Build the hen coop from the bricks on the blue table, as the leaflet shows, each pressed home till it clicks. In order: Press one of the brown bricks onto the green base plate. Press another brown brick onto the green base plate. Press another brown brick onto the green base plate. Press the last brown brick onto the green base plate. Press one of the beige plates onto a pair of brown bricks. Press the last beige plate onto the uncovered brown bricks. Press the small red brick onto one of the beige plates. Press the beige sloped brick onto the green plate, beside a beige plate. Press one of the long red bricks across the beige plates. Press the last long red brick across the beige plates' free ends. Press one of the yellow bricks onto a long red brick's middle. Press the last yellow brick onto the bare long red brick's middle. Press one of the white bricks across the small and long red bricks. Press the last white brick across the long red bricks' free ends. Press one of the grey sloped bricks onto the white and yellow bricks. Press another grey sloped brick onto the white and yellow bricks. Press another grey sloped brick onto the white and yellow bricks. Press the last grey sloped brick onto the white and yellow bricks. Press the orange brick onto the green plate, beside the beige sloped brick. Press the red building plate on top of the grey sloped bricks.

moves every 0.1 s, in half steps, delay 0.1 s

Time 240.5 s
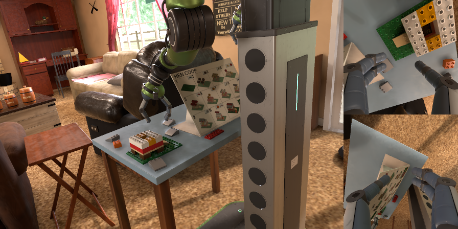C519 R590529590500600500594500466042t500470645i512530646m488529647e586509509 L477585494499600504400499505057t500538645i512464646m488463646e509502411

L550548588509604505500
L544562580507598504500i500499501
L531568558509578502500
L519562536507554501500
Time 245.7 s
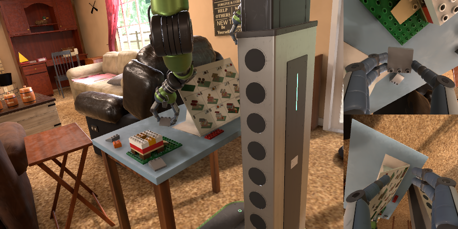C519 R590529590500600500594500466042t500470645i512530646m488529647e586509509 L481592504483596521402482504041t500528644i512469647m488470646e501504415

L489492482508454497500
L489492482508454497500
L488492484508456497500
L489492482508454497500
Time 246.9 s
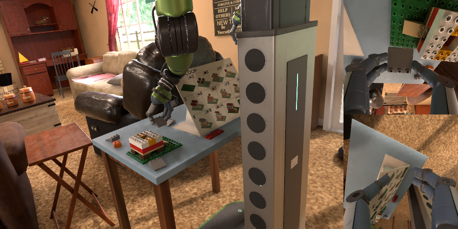C519 R590529590500600500594500466042t500470645i512530646m488529647e586509509 L475589495474595519431496428041t500528644i512469647m488470646e505505418

L489496485510456495500
L489496482510454495500
L489496482511454494500
L488496484511454494500
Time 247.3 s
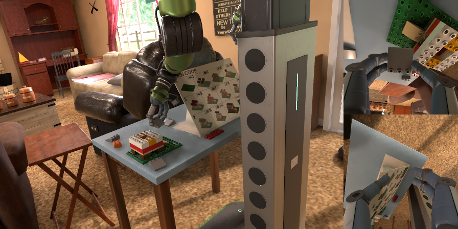C519 R590529590500600500594500466042t500470645i512530646m488529647e586509509 L473588493472594518453503412041t500528644i512469647m488470646e508505418

L488496484510456492500
L488498484508458494500
L492498488507470495500
hold
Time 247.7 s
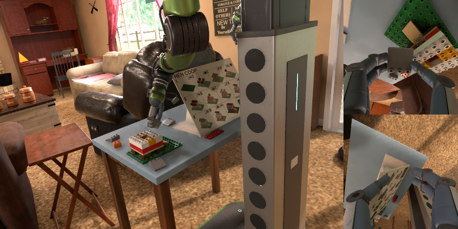C519 R590529590500600500594500466042t500470645i512530646m488529647e586509509 L470588490472595516478510403041t500528644i512469647m488470646e510505419

hold
hold
L497498494504486498500
L491498489508470497500
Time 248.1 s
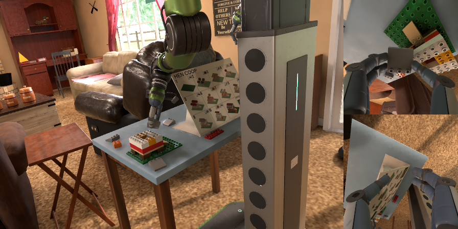C519 R590529590500600500594500466042t500470645i512530646m488529647e586509509 L470588489472595516482511402041t500528644i512469647m488470646e511505419

L489498485510458495500
L488498484511454494500
L488498484510454492500
L488498484511456491500
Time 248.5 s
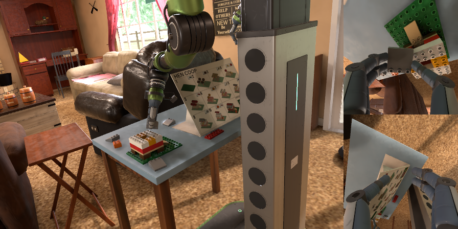C519 R590529590500600500594500466042t500470645i512530646m488529647e586509509 L468588487471595515506517402041t500528644i512469647m488470646e514505420

L488498484511456491500
L489498485510456492500
L489498485510454492500
L489498485510454492500
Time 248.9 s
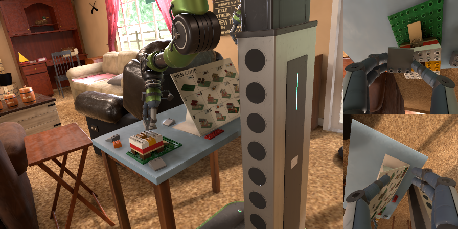C519 R590529590500600500594500466042t500470645i512530646m488529647e586509509 L466587485472595513533522408041t500528644i512469647m488470646e517505422

L488500484510456492500t500471489m500530489
L488500484510456492500
L489500485511456491500
L489498485511454491500
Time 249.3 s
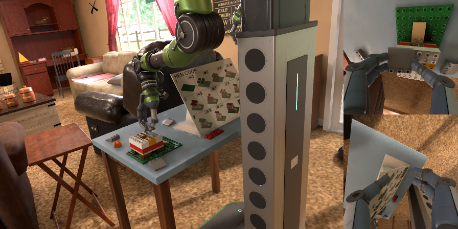C519 R590529590500600500594500466042t500470645i512530646m488529647e586509509 L464587482473596511557525422041t500528644i512470646m488470646e520505425

L488498486511454491500
L488500486508456491500
L488500486508456491500
L491500486508456491500
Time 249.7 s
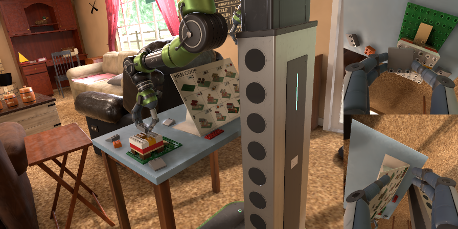C519 R590529590500600500594500466042t500470645i512530646m488529647e586509509 L462587480476597510577525442041t500528644i512470646m488470646e522505428

L489500488508454491500
L489500488508454491500
L488500486507454490500
L489500488507456490500
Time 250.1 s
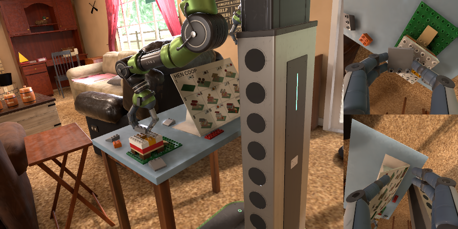C519 R590529590500600500594500466042t500470645i512530646m488529647e586509509 L460587478479597508591523466041t500528644i512470646m488470646e523506431

L488500489507456490500
L490500491507456490500
L491500489505456488500
L491500489505456488500
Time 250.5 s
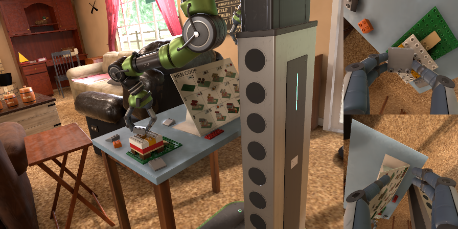C519 R590529590500600500594500466042t500470645i512530646m488529647e586509509 L458587476483598506598517493041t500528644i512470646m488470646e523506435

L491502489502454489500
L490502491502454489500
L490502493501454487500
L490500493499456486500
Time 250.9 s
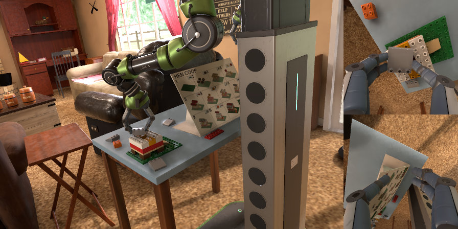C519 R590529590500600500594500466042t500470645i512530646m488529647e586509509 L457588474489599504597510520041t500528644i512470646m488470646e522507438

L491502495496456486500
L491502495495458485500
L493502496491458483500
L494502497489462482500
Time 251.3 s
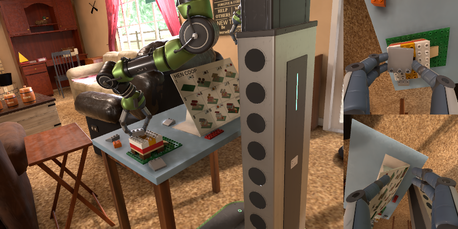C519 R590529590500600500594500466042t500470645i512530646m488529647e586509509 L455588473497600500589502545041t500528644i512470646m488470646e519507440

L497502497486468482500
L497502500489476485500
L499502499492486490500
hold
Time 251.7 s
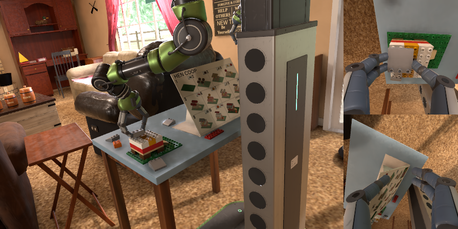C519 R590529590500600500594500466042t500470645i512530646m488529647e586509509 L455589473508599493579498561041t500528644i512470646m488470646e515508441

hold
hold
L501504499501500501500
L501510499506500503500
L501512499
